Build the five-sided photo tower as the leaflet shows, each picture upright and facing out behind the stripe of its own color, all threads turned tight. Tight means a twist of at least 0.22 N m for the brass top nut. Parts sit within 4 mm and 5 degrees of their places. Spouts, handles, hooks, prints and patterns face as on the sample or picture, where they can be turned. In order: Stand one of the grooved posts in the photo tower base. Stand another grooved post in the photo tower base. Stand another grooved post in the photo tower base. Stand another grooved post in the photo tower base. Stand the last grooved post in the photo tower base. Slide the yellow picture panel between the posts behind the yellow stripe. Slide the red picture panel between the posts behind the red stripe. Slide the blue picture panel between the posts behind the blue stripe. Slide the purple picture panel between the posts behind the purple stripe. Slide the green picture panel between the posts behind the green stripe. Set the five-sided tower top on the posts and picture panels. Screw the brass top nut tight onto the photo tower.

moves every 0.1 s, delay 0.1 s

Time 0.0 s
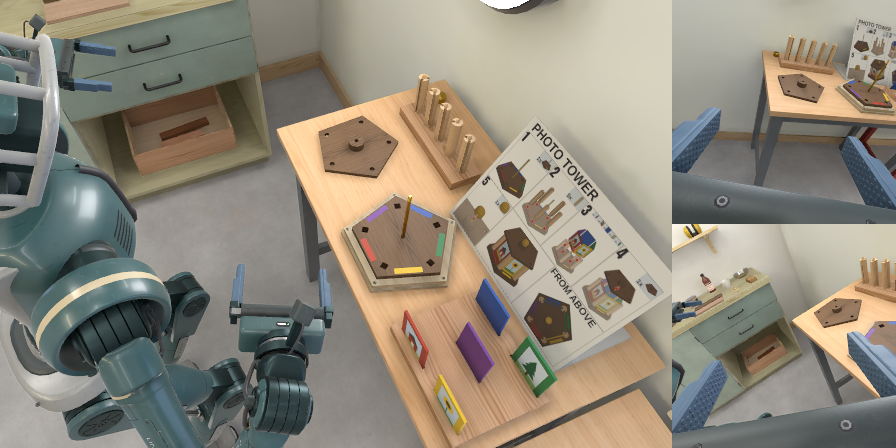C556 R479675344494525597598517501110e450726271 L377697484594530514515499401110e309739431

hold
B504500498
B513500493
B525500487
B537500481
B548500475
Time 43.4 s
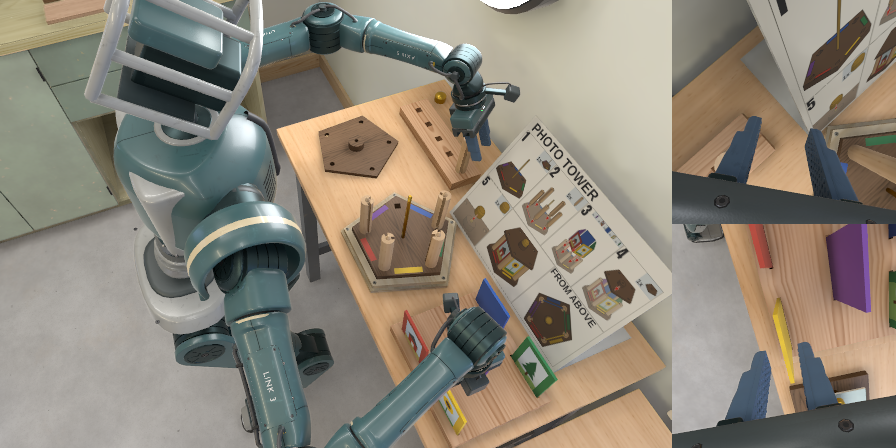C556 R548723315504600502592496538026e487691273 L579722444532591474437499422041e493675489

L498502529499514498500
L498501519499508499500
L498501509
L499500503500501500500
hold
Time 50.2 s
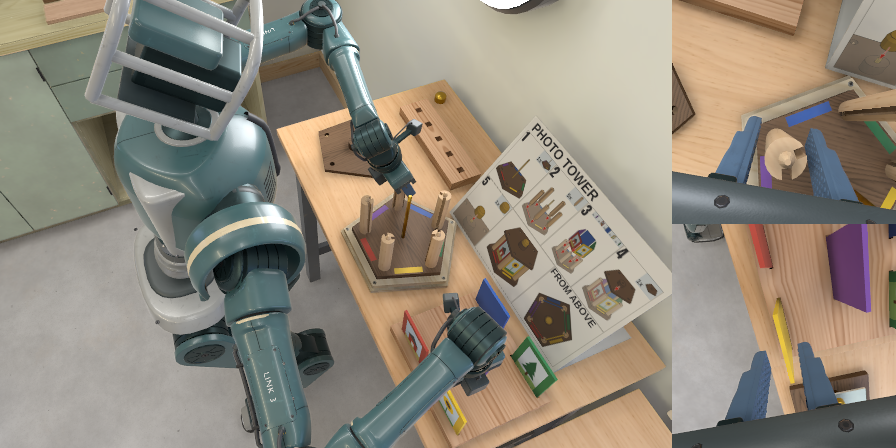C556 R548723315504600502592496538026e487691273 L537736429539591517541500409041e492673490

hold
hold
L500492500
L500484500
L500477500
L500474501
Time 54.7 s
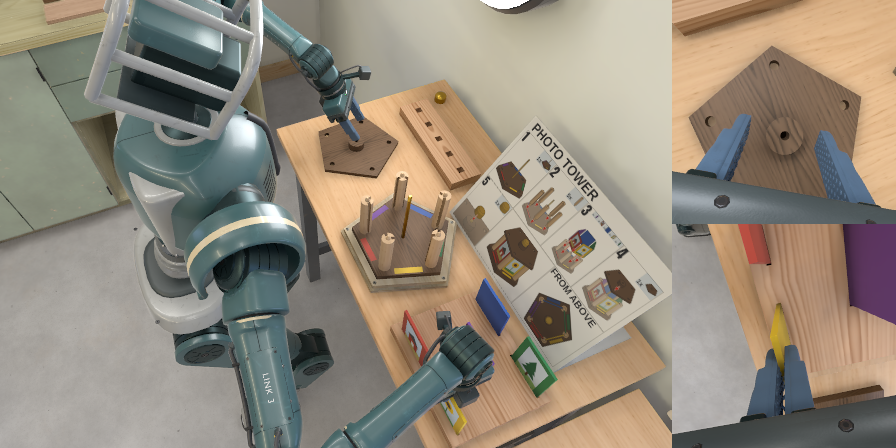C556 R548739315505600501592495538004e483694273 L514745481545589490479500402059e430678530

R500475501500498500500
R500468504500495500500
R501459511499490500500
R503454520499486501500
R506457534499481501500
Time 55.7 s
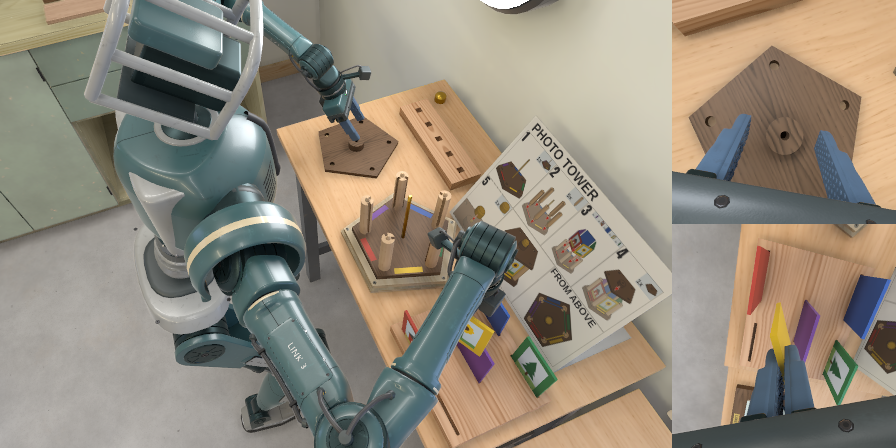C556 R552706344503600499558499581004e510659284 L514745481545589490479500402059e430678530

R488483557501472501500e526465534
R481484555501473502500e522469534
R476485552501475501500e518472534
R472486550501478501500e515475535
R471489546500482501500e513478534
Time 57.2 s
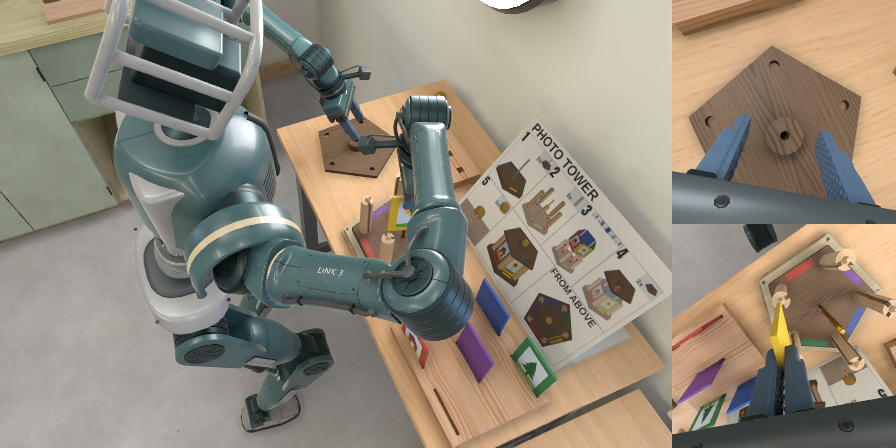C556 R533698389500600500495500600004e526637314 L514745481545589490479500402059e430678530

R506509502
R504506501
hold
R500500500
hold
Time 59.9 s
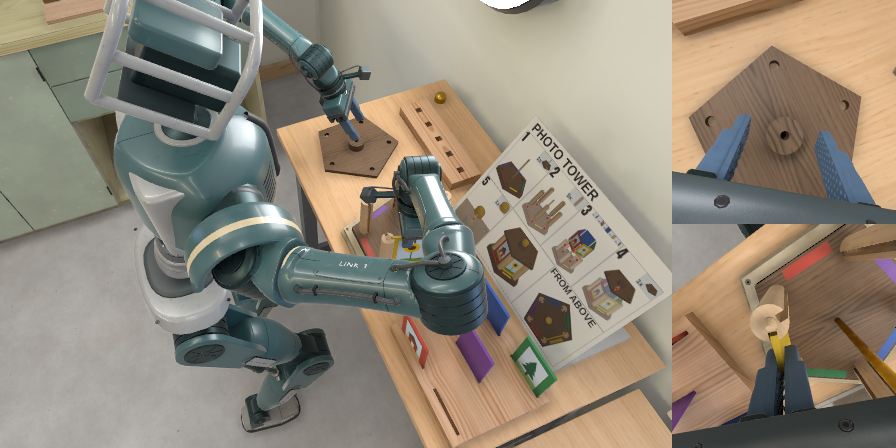C556 R535733389501600499495501600004e534648321 L514745481545589490479500402059e430678530

R501503500
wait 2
R501502500
R501501500500500500522
R501500500
hold
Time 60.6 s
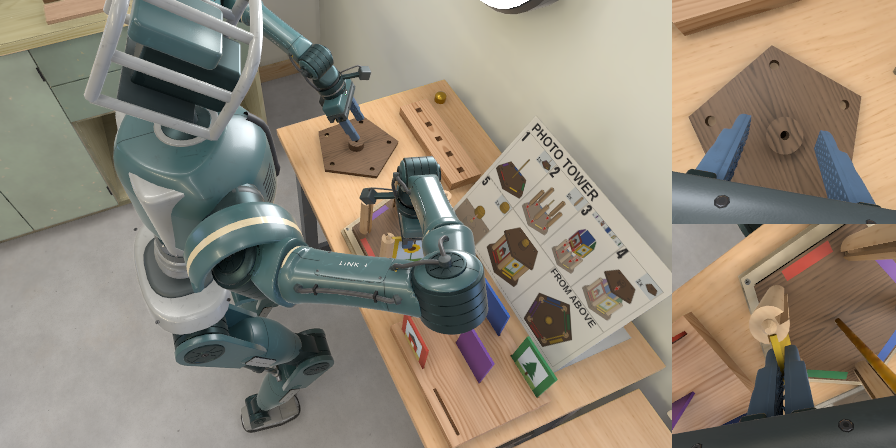C556 R535733389501600499495501600012e534648321 L514745481545589490479500402059e430678530

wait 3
R500500500
hold
hold
R500493500
R500485500
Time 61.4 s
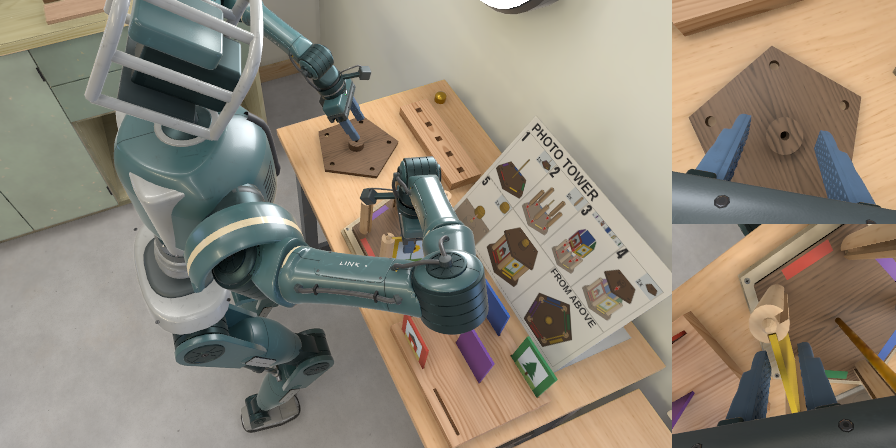C556 R535733389501600499495501600026e534648320 L514745481545589490479500402059e430678530

R499478499500501499500
R499475496500504500500
R500477485500512500500e489496479
R500482474501520499500
R500488469501526499500
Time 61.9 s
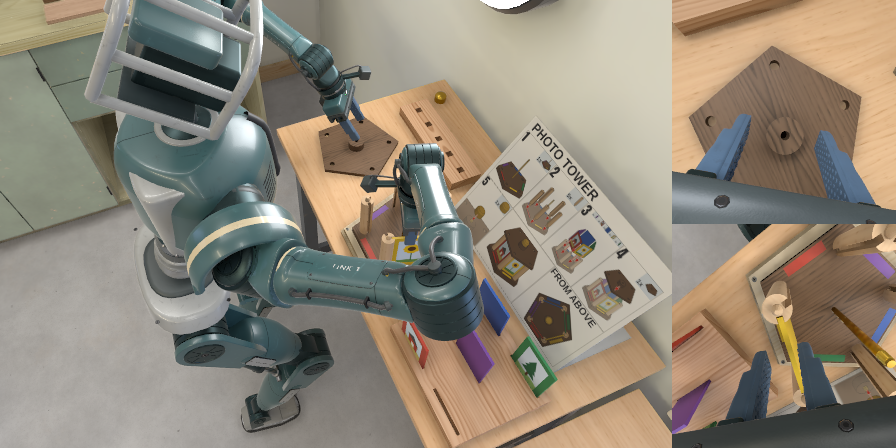C556 R535721385502600499507501600026e528645311 L514745481545589490479500402059e430678530

R500492469501528500500
R500495470501529500500
R500496470501529499500
R500497470500526499500e481517471
R500497471500522500500
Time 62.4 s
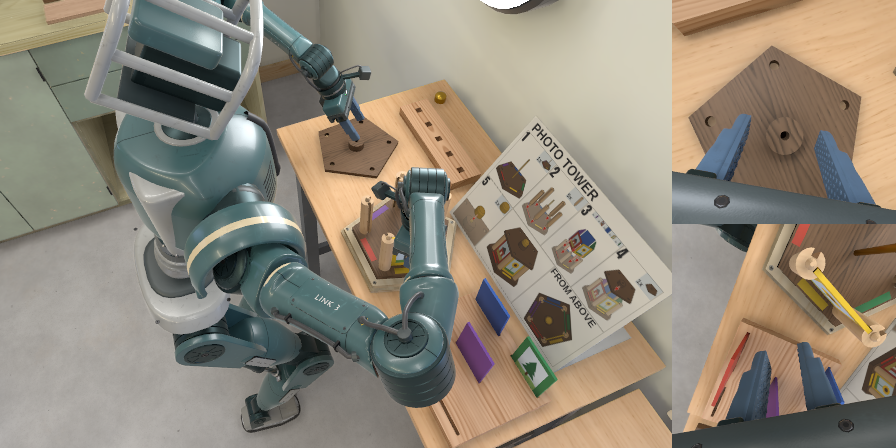C556 R535717368504600501557497582026e517650294 L514745481545589490479500402059e430678530

R500497476500516500500 L500500500
R500497482500510500500
R500499490
hold
R500500500
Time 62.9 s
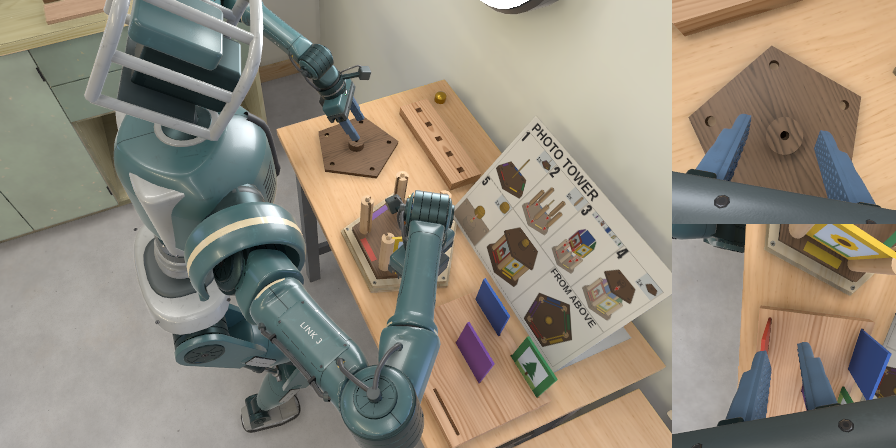C556 R535716359504600501573497568026e512656286 L514745481545589490479500402059e430678530

R500500500500500500500
hold
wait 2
R500500499500501500500
R501500496
R502500494499502499500e496499497
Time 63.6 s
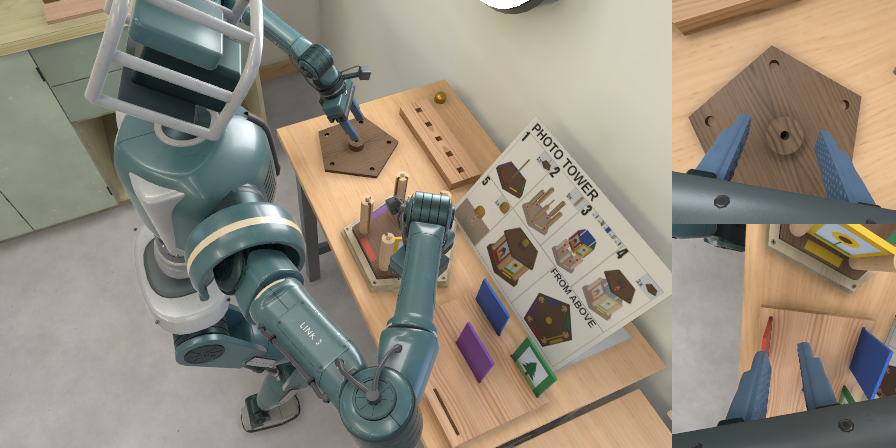C556 R535716358504600501573497568026e511657286 L514745481545589490479500402059e430678530

R502499492499504499500e494497497
R502499490499504499500e492498495
R502500489499505499500e492500494
R503501488499506499500e491500494
R502501487499506499500e490502493
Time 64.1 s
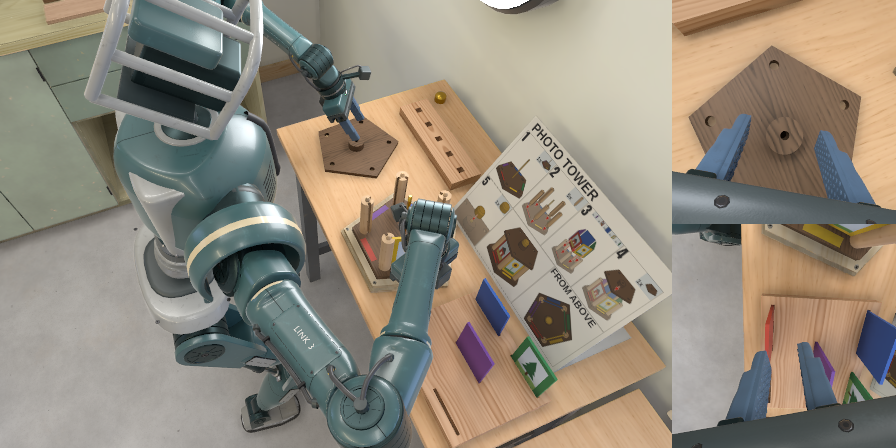C556 R537716353506600499579496561026e507656283 L514745481545589490479500402059e430678530

R502500486499506499500e489503492
R501501486499507499500e489503492
R501502486500507499500e489504494
R500503487500507500500e489505493
R500504489500507500500e491508493
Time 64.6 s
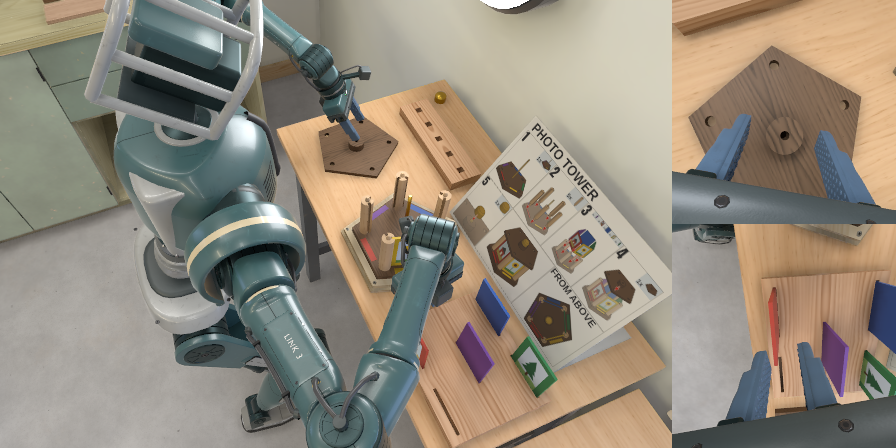C556 R537717345507600497586496551026e501659279 L514745481545589490479500402059e430678530

R499505490501506500500e491509494
R499505491501505500500e491509494
R498505493501505500500e493511495
R498506495501505501500e495513495
R498506498502504501500e497513497
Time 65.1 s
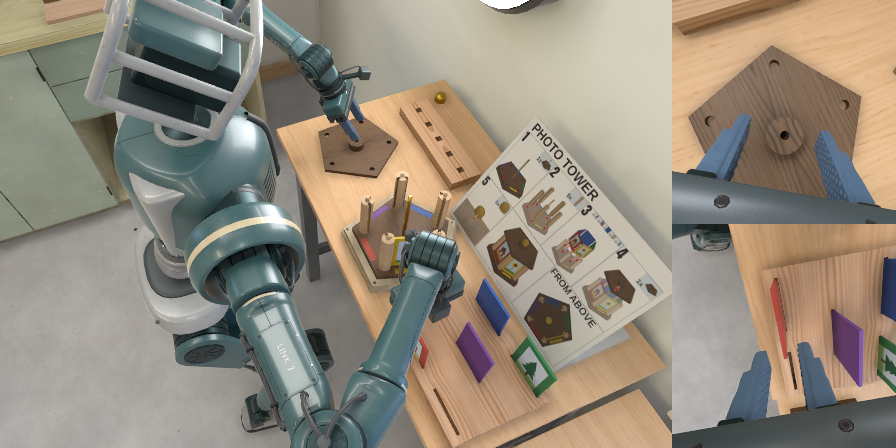C556 R537720341506600499591495542026e497665276 L514745481545589490479500402059e430678530

R498506499502504501500e498512498
R498506501e500513498
R499506502501502500500e502511500
R499506503e502510499
R499505504501501501500e504509501
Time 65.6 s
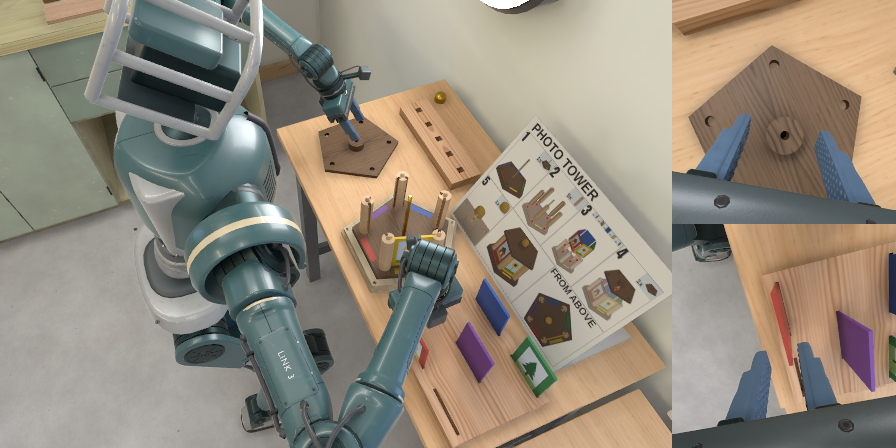C556 R536723342505600501593495537026e497671275 L514745481545589490479500402059e430678530

R499505505e505508501
R499504505e505507502
R499503504e505506502
R499503504
R500503504
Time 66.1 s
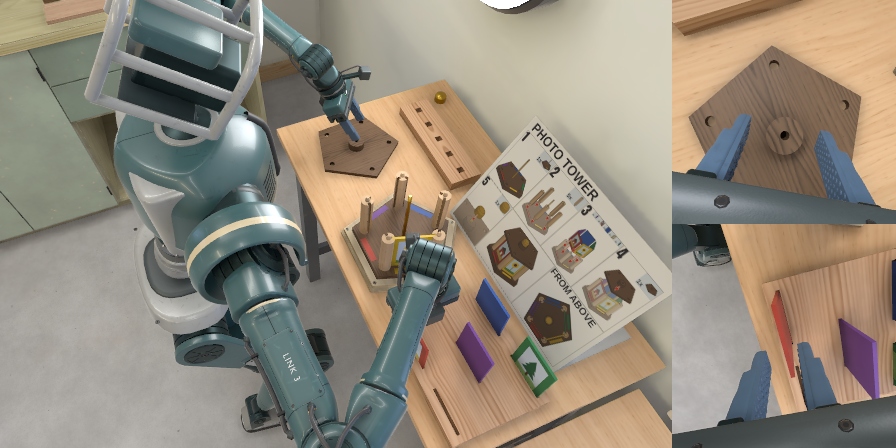C556 R535725344504600502593495537026e499675276 L514745481545589490479500402059e430678530

R500502503500499500500
R500501503
R500501502
Re501500500
hold
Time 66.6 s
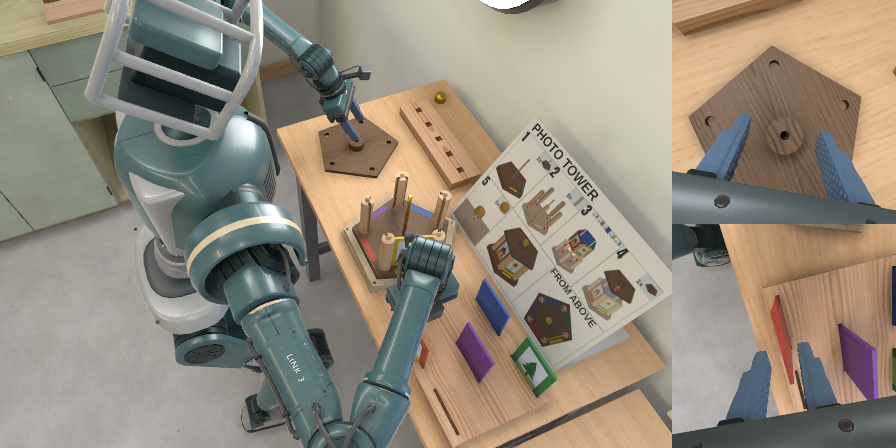C556 R535726346504600502593495537026e501677277 L514745481545589490479500402059e430678530

R500500501
hold
hold
hold
R499508500
R499516501499499500500
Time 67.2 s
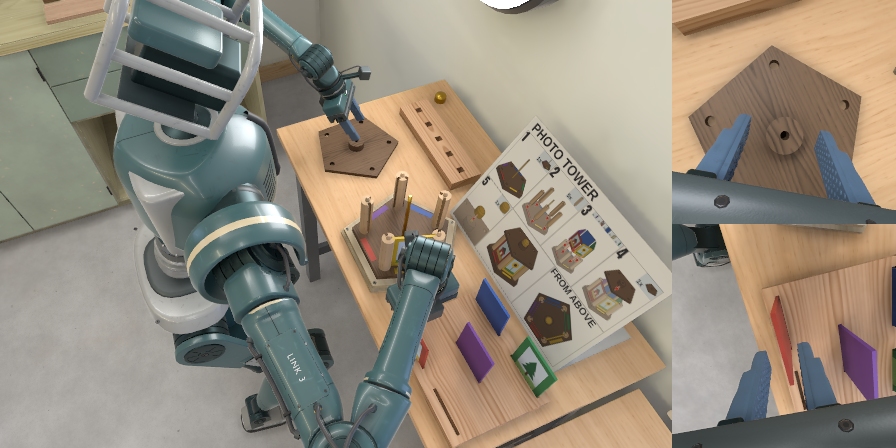C556 R535726346504600502593495537026e501677277 L514745481545589490479500402059e430678530

R499523501
R499527501
R500524500500500499500
R500517500
R500509500
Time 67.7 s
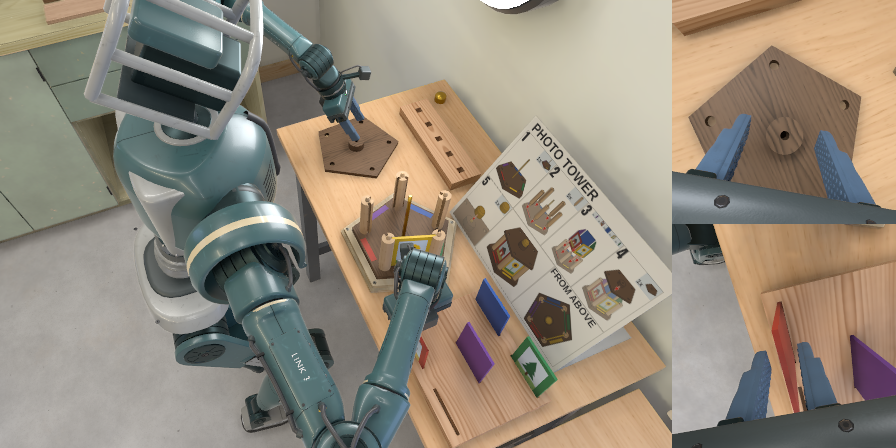C556 R535738346505600501592495538026e501679277 L514745481545589490479500402059e430678530

hold
hold
R500499500500500500474
hold
hold
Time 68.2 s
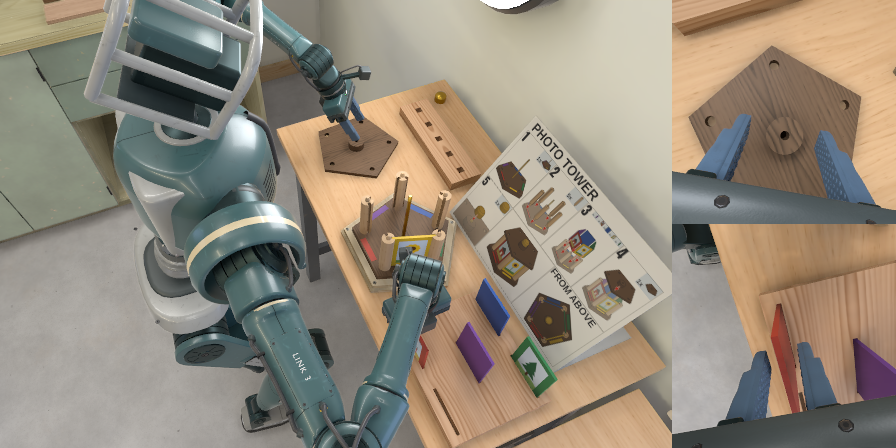C556 R535740346505600501592495538018e501679277 L514745481545589490479500402059e430678530

hold
hold
hold
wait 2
R500493500
R499484500
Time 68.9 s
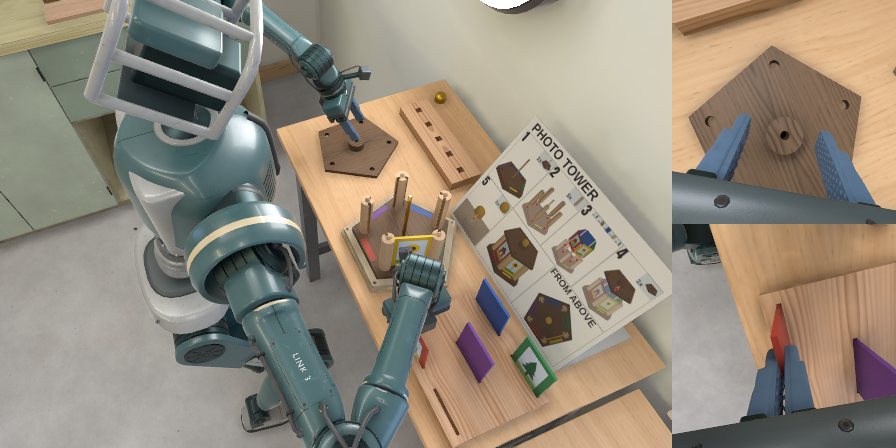C556 R535739346505600501592495538004e501679277 L514745481545589490479500402059e430678530

R499476500
R499470501
R498461506500500501500
R496454511
R496458515
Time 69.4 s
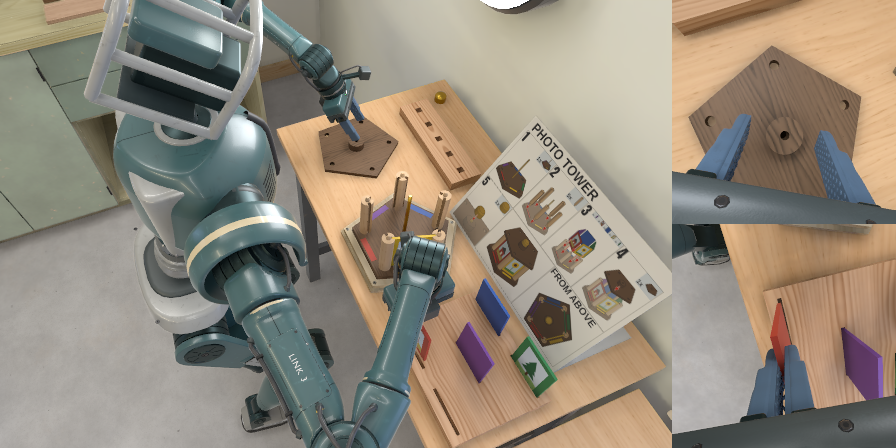C556 R534723348505600501592495538004e505681279 L514745481545589490479500402059e430678530

R495467519499500501500
R495472521e536509529
R494476525e532489527
R492479531500501501500e531482527
R491481535e531481532
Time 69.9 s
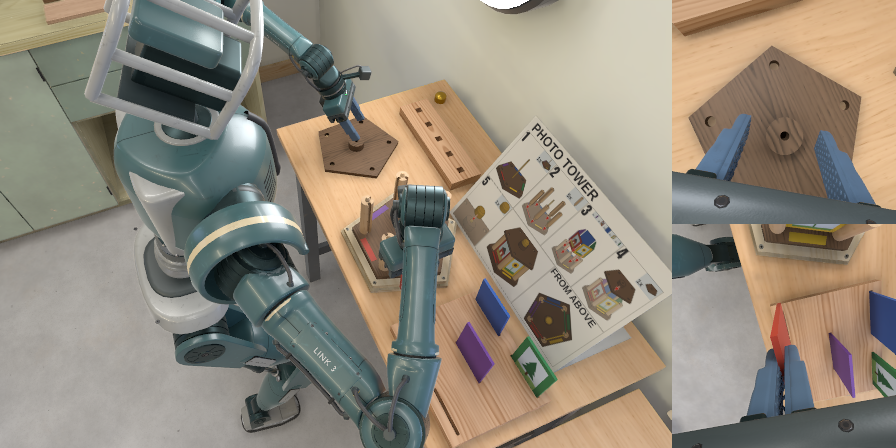C556 R531706360504600500592496538004e523683294 L514745481545589490479500402059e430678530

R490483543500500501500e532476538 Le501499500
R487486551500500501500e531468545 Le500500500
R485488556500501501500e526460548
R485490557e519457548
R487493553501500501500e511458545
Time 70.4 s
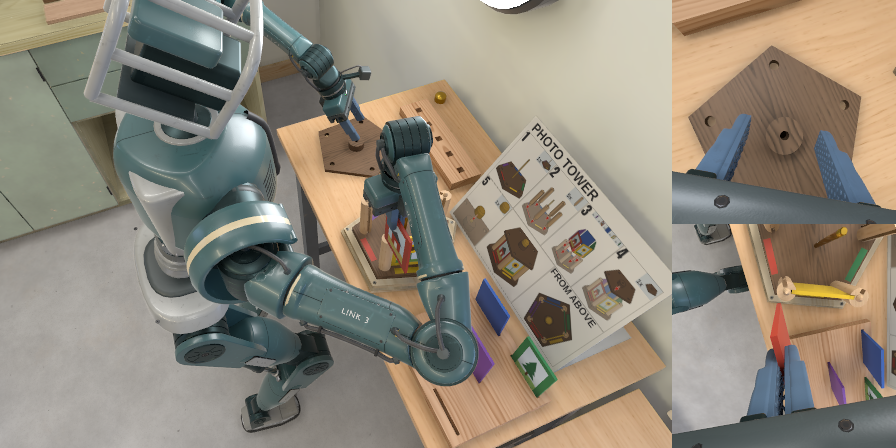C556 R524698385502600499593499536004e538665319 L514745481545589490479500402059e430678530

R488497547501500501500e505464541
R492503534e503481530
R496509520
R499508509
hold
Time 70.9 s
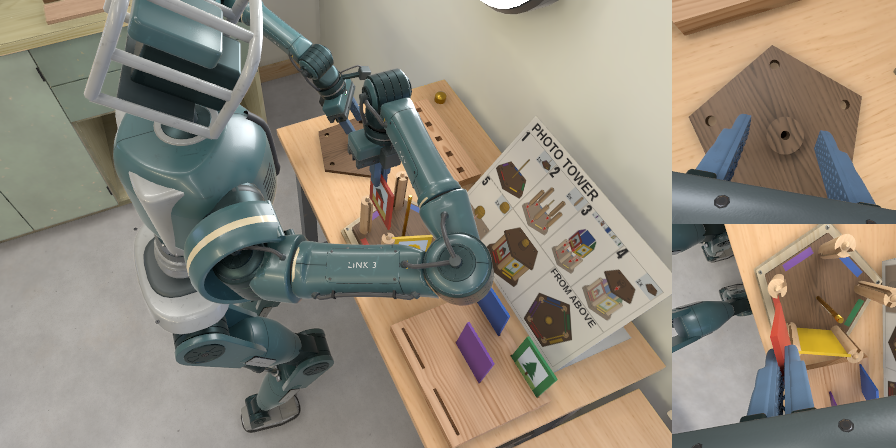C556 R520699404501600499593499536004e540656333 L514745481545589490479500402059e430678530

hold
hold
R500503500
R499507500
R499509500
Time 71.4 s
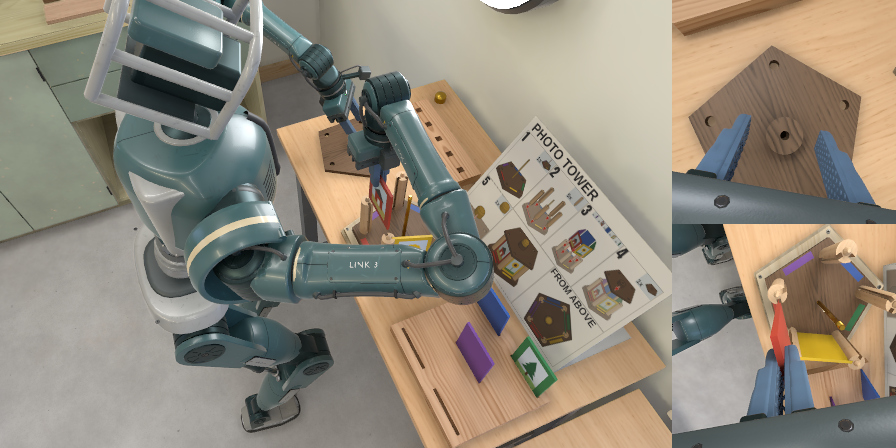C556 R520701404501600500593499537004e541657333 L514745481545589490479500402059e430678530

R500509501
R500508501
R500507500
R500507500
R500506500
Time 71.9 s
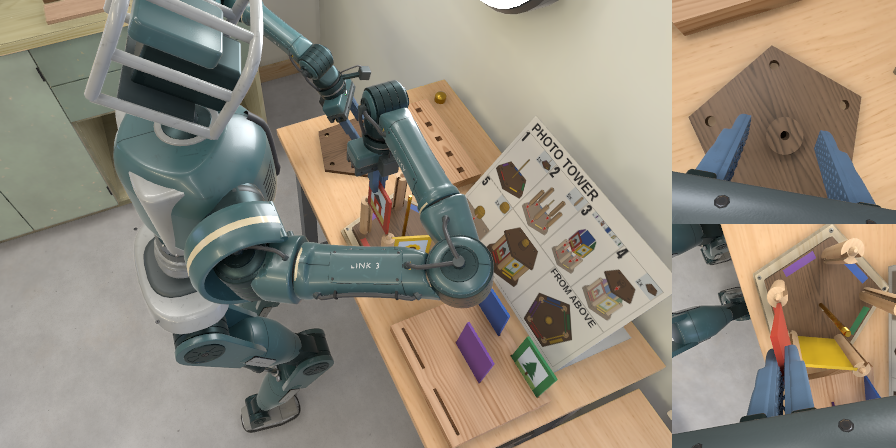C556 R519705404501600500593499537004e541659333 L514745481545589490479500402059e430678530

R500504500
hold
hold
hold
R500508500
R500517500
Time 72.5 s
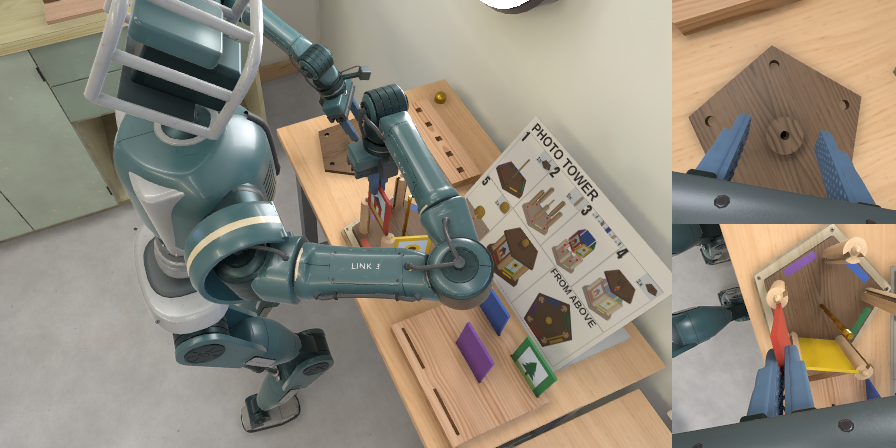C556 R519707404501600500593499537004e541661333 L514745481545589490479500402059e430678530

R501527500499501501500
R502533500
R501537501
R501536500
R501529500
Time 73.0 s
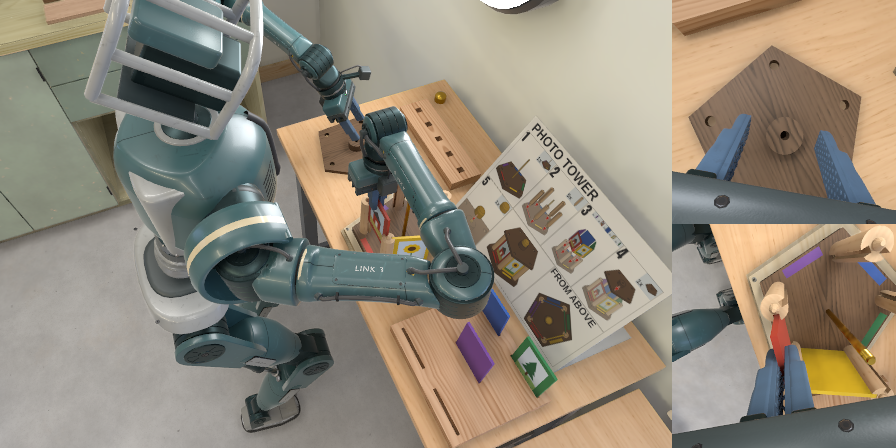C556 R520723404500600499593500536004e543670333 L514745481545589490479500402059e430678530

R501522501
R501516501
R501512500
R501506500
R501503500
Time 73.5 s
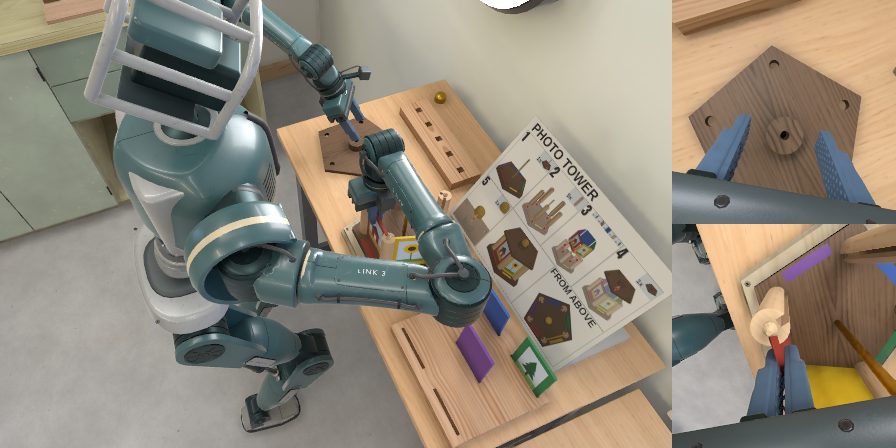C556 R520733404500600499593501536004e543674333 L513745481545589490479500402059e430678530

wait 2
R501501500
R501500500500500500522e500495500
Re500496500
R501500500500500499500
hold
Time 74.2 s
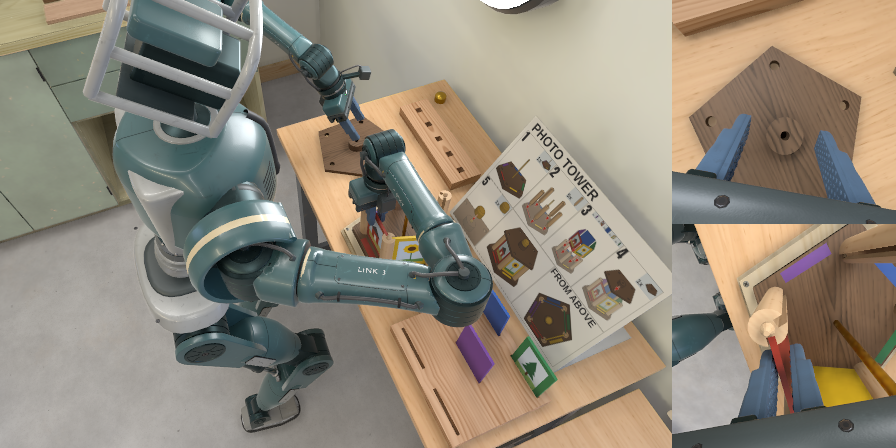C556 R520733404500600499593500536021e543673333 L514745481545589490479500402059e430678530

hold
hold
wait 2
R499492500
R500484500
R501478499
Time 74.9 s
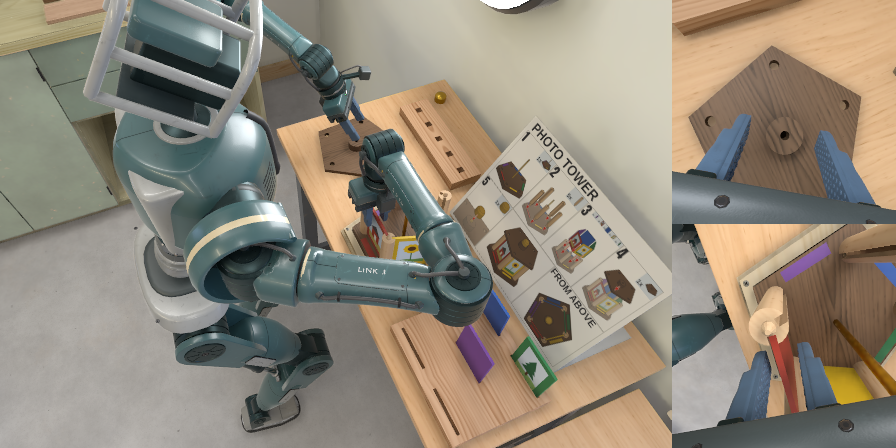C556 R520731404500600499593500536026e543672333 L514745481545589490479500402059e430678530

R505475496
R517478487
R530484477
R540491469501500500500
R544496466501500499500
